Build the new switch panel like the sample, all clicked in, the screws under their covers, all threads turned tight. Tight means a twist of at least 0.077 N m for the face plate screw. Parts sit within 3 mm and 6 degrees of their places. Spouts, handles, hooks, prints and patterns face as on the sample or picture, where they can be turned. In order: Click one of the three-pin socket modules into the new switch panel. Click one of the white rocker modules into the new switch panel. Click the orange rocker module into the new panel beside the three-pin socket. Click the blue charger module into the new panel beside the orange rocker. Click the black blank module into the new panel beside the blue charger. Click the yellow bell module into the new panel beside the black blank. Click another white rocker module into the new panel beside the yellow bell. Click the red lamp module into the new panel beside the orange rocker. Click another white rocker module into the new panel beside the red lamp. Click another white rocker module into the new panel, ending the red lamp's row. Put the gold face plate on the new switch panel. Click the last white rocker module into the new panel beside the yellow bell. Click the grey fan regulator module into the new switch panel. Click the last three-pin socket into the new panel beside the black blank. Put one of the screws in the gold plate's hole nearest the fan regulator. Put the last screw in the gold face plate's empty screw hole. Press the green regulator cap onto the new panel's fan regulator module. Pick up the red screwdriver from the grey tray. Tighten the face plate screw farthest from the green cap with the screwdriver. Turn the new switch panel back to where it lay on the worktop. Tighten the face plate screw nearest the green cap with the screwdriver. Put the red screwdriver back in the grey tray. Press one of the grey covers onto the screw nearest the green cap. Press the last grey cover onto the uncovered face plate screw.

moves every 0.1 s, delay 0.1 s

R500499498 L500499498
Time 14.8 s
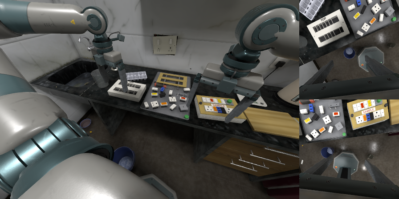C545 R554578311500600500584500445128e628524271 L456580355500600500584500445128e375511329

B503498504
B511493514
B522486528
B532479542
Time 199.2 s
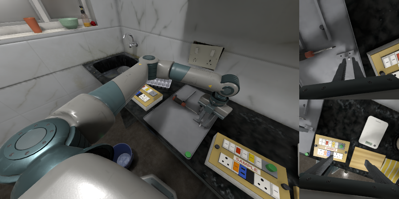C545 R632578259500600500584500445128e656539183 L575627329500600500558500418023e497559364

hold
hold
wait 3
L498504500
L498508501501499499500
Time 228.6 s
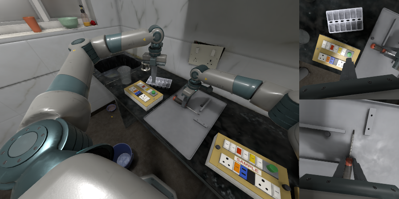C545 R561635369496600504428500431027e606556293 L507598390500600499596500473000e425543370

R501483498
R500466499500500501500 L501498498500498500540
R499449498501497506500 L504495494500485500540
R498441498500493511500 L507491489501470500540
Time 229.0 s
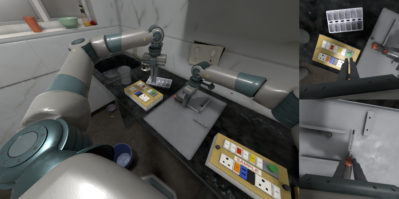C545 R561629369495600504428500431027e607553293 L507598390500600499597500474022e425543370

R497445496500489518500 L510488484501457500517
R497454496500486523500 L512487482501451500500
R496464496501484525500 L512487482500448500500e510488501
R496469497503484527500 L512487482500447500500
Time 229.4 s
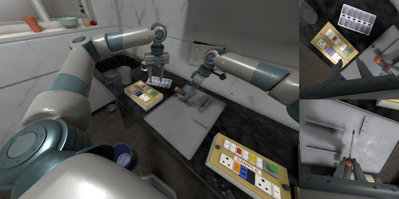C545 R560613369479598503437489424027e612549290 L509595386500600500599500514054e427542370

R495472497505485527500 L512486482500446500500
R496473496506487528500 L511486481500446500500
R496476496508488528500 L511486481500446499500
R497477497510490529500 L512487481500446499500
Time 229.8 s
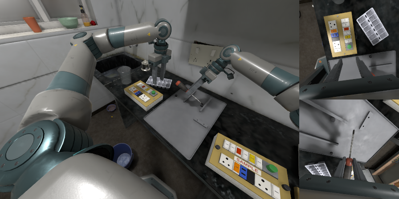C545 R559604368450586501457476413027e617555286 L513591380499600500573500569054e430537370

R497479498512493529500 L512487482500446500500e512487500
R498481498513495529500 L512486482500446500500e514486500
R499483499514498528500 L512486482500446500500e512484499
R499485499515500528500 L512486481500446500500
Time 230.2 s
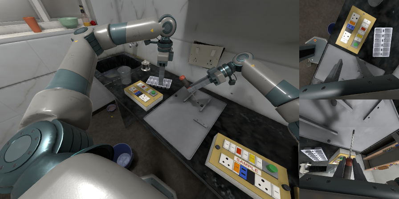C545 R557596368422562505476477406027e621566281 L517586374500600500511500599054e433533370

R500486500516504527500 L511487481500446500500
R501488500517507526500 L511486481500446500500
R502489501518511525500 L512487481500446500500
R503489501518513523500 L512486482500447500500e513483497
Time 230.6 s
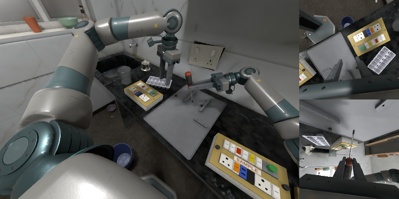C545 R557592368408534518477487404027e625582274 L521582368500600500451500587054e437528370

R504490501517514522500e501554466 L511487483500449500500e512483497
R505491501516514520500 L510488485500455500500e511484497
R503494500511511514500 L506492489500469500500
R502496500506506508500
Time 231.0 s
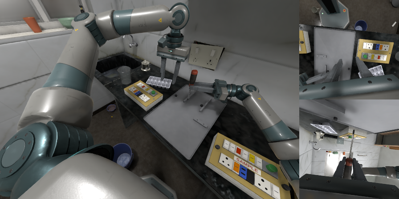C545 R558589369407505536463499407027e626600262 L524578363500600500412500548054e440522369

L501498497500494500500
hold
hold
R497502498
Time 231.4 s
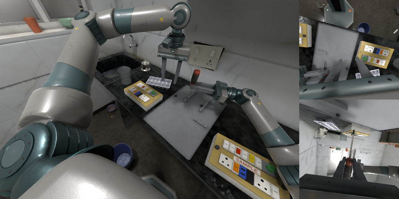C545 R559588370408500540460501408027e626605259 L525578363500600500408500540054e441521369

hold
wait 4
L514498492
L530498486
L547497478
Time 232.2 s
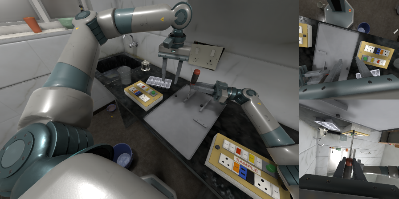C545 R560588370408500540460501408027e626604259 L527578362500600500408500540054e442521369

L556497475
L560497478
L559498485
L549498503e547497492
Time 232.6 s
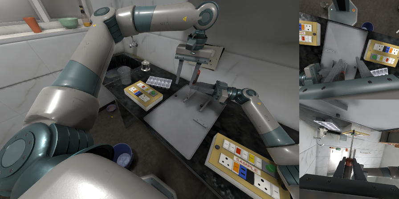C545 R559588370408500540460501408027e626604259 L545577355499600500408499540054e460519368

L537498519e533501494
L525498530
L517499531
L513500529501500499500
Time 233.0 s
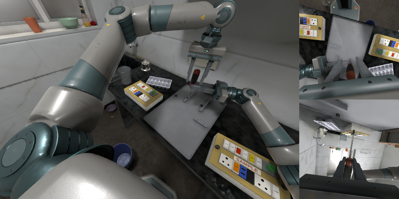C545 R560588370408500540460501408027e626604259 L558577361499600499408500540054e473518366

L511500525
L507500517
hold
hold
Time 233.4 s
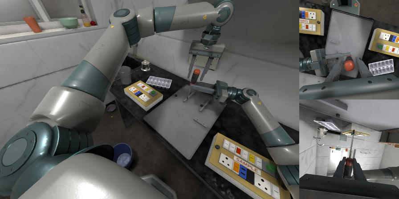C545 R560588370408500540460501408027e626604259 L561577368500600500408500540054e477519366

hold
L500498499500500500460
L500498499500500500460
L500499499500500500460
L500499499500500500490
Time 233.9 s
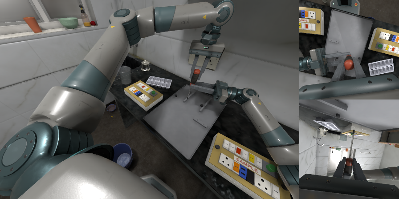C545 R560588370408500540460501408027e626604259 L561577369500600500408500540029e477519366

L500499499500500500490
L500499499500500500490
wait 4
R497503499500500501519
hold
hold
hold
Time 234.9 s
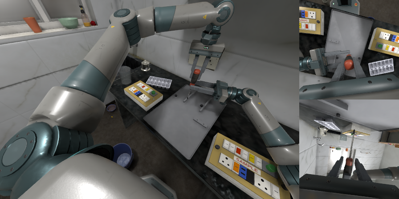C545 R560588370408500540460501408046e626604259 L561577369500600500408500540029e477519366

R502504496
R510504492
R522504487
R533504482
R501498497 L501499497
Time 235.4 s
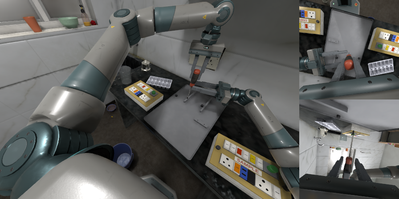C545 R562588368408500540460501408046e627605257 L561577369500600500408500540029e477519365

R502499499500500500500
L500500499
hold
R499499499
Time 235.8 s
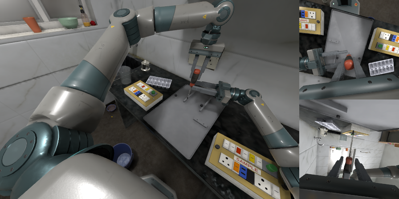C545 R562588368408500540460501408046e626605258 L561577369500600500408500540029e476519366

hold
Re504493501
Re511483500
R499499499e516474499
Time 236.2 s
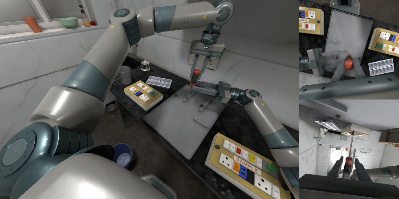C545 R562588368408500540460501408046e627604258 L561577369500600500408500540029e477519365

Re517470500
Re516469501
Re514470502
Re513468503
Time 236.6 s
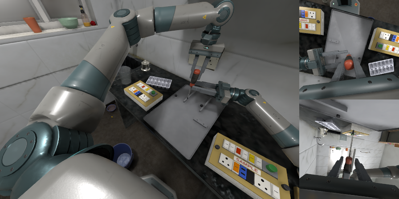C545 R562588368408500540460501408046e633595257 L561577369500600500408500540029e477519366

Re511468504
Re509468505
Re507469505
Re506468505
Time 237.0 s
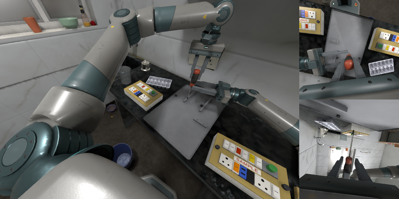C545 R562588368408499540460501408046e637584257 L561577369500600500408500540029e477519365

Re504468507
Re502470509
R500500499e501472508
Re499482508
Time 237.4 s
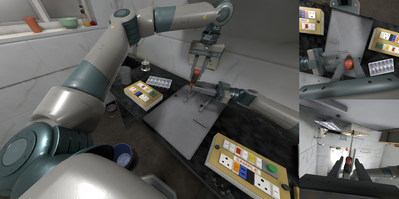C545 R562588368408499540460501408046e640574258 L561577369500600500408500540029e477519365

hold
hold
hold
hold
L486495506500495500500
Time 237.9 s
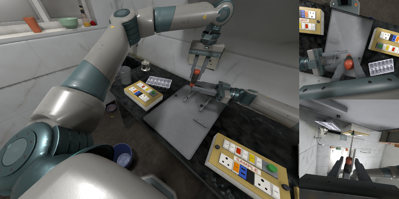C545 R562588368408500540460501408046e640569260 L561577369500600500408500540029e476519365

L471491513500489500500
L455489521500482500500
L445490526500478500500
L440494529500476500500
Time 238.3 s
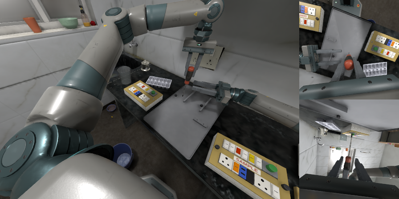C545 R562588368408500540460501408046e640569259 L552575374500600500404500527029e469519367

L439496530500476500500
L438498529500476500500
L438499529500475501500
L438499529500475501500e451504498
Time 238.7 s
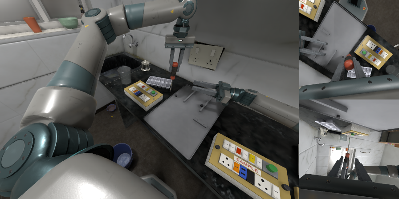C545 R562588368408500540460501408046e640569259 L532574384501600500400501500029e451519369

L439499529500475501500e453504496
L439499529500476500500e455505495
L439499529500476500500
L439499530500476500500
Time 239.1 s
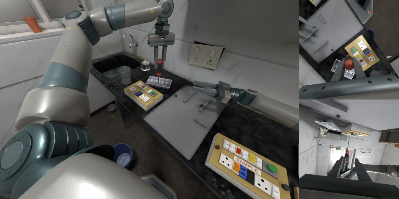C545 R562588368408500540460501408046e640569259 L512574394500600500404500471029e434521367

L439499529500475501500
L439499529500475501500
L439499529501475501500
L439498529501476500500
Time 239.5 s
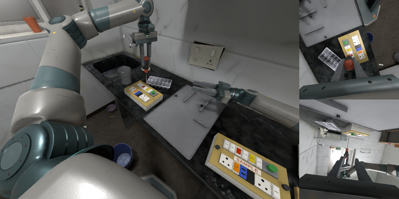C545 R562588368408500540460501408046e640569259 L491574404500600499416500445029e419524365

L441498528501476500500e473506491
L447498525500478500500e479504492
L456499521500482501500
L472499513500488501500
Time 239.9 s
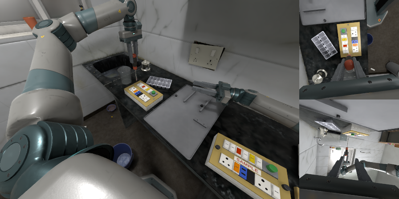C545 R562588368408500540460501408046e640569259 L472574414501600500434500425029e409526361

L486499506
hold
hold
L500498498
hold
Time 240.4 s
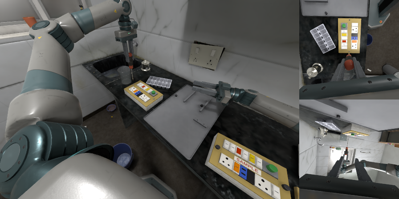C545 R562588368408500540460501408046e640569259 L467574417500600500440500420029e406527360

hold
hold
L500498498
hold
hold
L500498498
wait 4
L500507498500506500500
L500515498500511500500
L499521498500513500500
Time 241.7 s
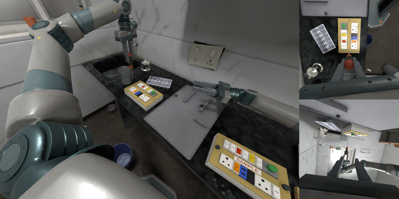C545 R562588368408500540460501408046e640569259 L467574417500600500440500420029e406527360

L500520498501511500500
L500517498
L500514498500507500500
L499509498500522500500
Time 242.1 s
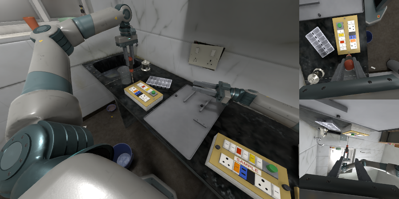C545 R562588368408500540460501408046e640569259 L467580417500600500430500429029e404530360

L499504499500542500500
L499501499500557500500e502502501
L499501499500564500500
L499501499500566500500
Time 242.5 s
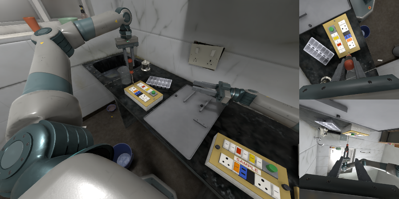C545 R562588368408500540460501408046e640569260 L466583417500600500408500460029e404532361

L499501500500567500500
L499501500500567500500e503502502
L499501500500567500500
L500501500500566500500
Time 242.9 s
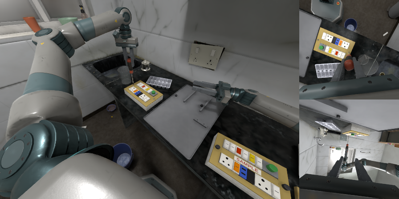C545 R562588368408500540460501408046e640569260 L466583417500600500406500535029e404533361

L500501500501566500500
L500501500501566500500
L501501500501567500500e503502502
L501501500501567501500
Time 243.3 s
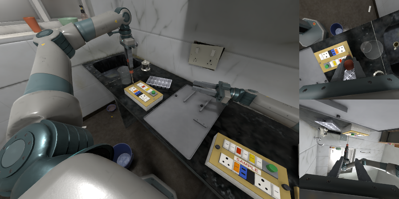C545 R562588368408500540460501408046e640569260 L466583418501600500456500590029e404534361

L501501500501567501500
L501501500501567501500
L501501500500567500500e504501502
L501501500500567500500
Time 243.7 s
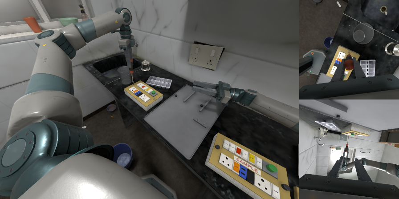C545 R562588369408500540460501408046e640569260 L466583418501600500531500595029e404535361

L501501499501567500500
L502501499501566500500
L502501498501566500500
L502500498501566500500e504501502
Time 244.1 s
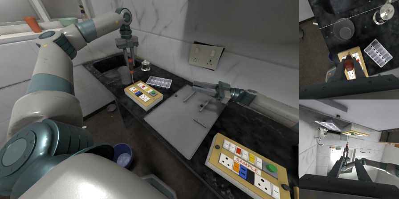C545 R562588368408500540460501408046e640569260 L466584418501600500583500555029e405535362

L501500498501563500500
L501500498501546500500
hold
hold
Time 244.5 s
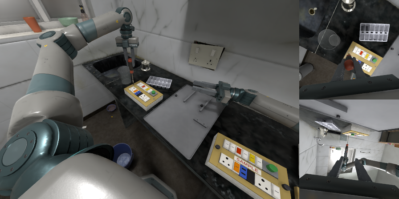C545 R562588368408500540460501408046e640569260 L467583418500600500598500479029e405535362

hold
hold
hold
L500495499500494500500
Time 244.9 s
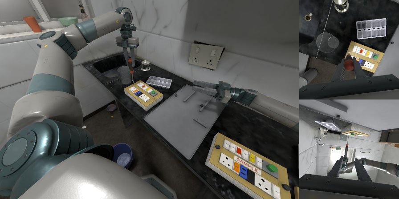C545 R562588368408500540460501408046e640569260 L467583418500600500596500471029e405535362

L500490500500486500500
L500489500500468500500
L500491499501451500500
L499495498501439500500e503494501
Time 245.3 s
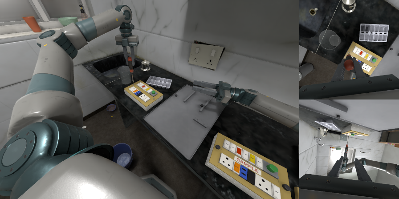C545 R562588368408500540460501408046e640569259 L467581418500600500600500493029e406534362

L499498499500434500500
L499499499500433500500
L499499499500432500500
L499498498500432500500
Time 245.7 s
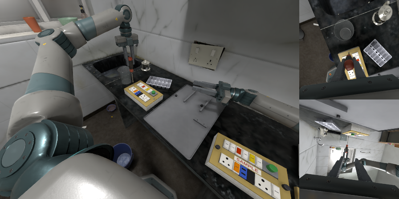C545 R562588368408500540460501408046e640569259 L466581418500600500578500562029e405533361

L499498498500432500500e502496500
L499498497500432500500
L499498497500432500500
L499498497500432500500
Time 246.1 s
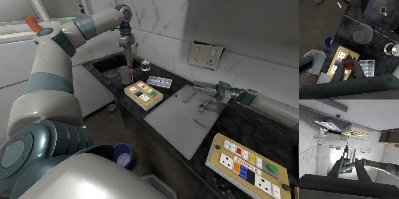C545 R562588368408500540460501408046e640569259 L466581418500600500511500599029e405532361

L499499497500432500500
L499499497500432500500
L500499497500432500500e502495500
L500498497501432500500
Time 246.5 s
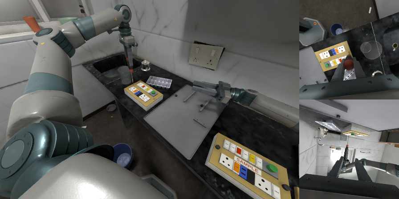C545 R562588368408500540460501408046e640569259 L466581417500600500438500578029e404532361

L501498497501432500500
L501498497500432500500
L501498497500432500500
L502498497500432500500
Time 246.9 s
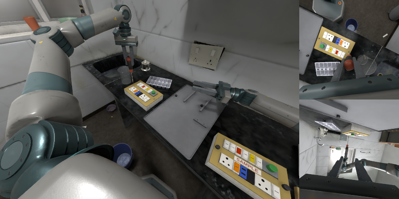C545 R562588368408500540460501408046e640569259 L466581417500600500401500511029e404531360

L502498497500432500500e504495501
L502498498500432500500
L502498498500431500500
L502499498500431500500
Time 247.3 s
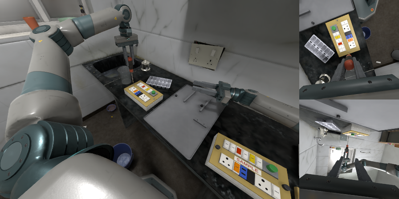C545 R562588368408500540460501408046e640569259 L466581417500600500422500438029e404530360

L502499499500435500500
L501499499500454500500
L501498499500475500500
L500498498
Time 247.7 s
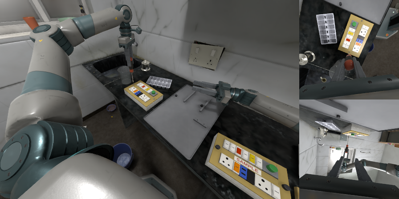C545 R562588368408500540460501408046e640569259 L467581417500600500473500404029e404530360

hold
hold
hold
L500505498
L500510497500503500500e501501501
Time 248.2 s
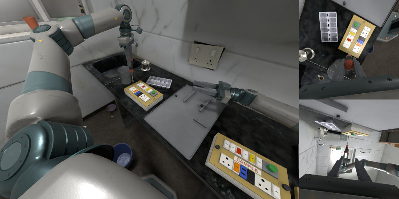C545 R562588368408500540460501408046e640569259 L467581417500600500481500402029e404530360

L500510497500522500500
L499505498500543500500
L499501498500560500500
L498501498500567500500
